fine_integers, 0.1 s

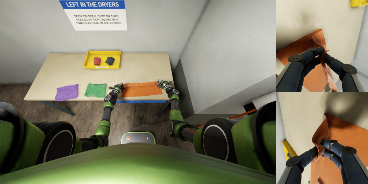R 645 -208 901, 61 31 -73, -65 -34 -68, 0, tips 0 -5 145, 12 5 147, -12 5 147. L 595 157 917, 64 -22 -73, 70 -23 68, 0, tips 0 4 145, 12 -4 147, -12 -4 147. Base. Head 0 63. Camera 97 0 1784, 45 0 -89, 0 -100 0
64549,-20794,90056,-20977,12774,-5076,0,0,-541,14516,1151,511,14651,-1151,503,14675,59489,15681,91698,20102,14462,5633,0,0,382,14504,1151,-398,14668,-1151,-415,14722,0,0,0,2,10996

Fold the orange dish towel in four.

62980,-21108,88765,-21026,12686,-5028,0,0,1754,13161,1152,-1273,13754,-1151,-1408,13739,57071,15373,90059,20043,14517,5711,9,0,-1995,13059,1151,1468,13697,-1152,1577,13621,-22,0,0,13,10991
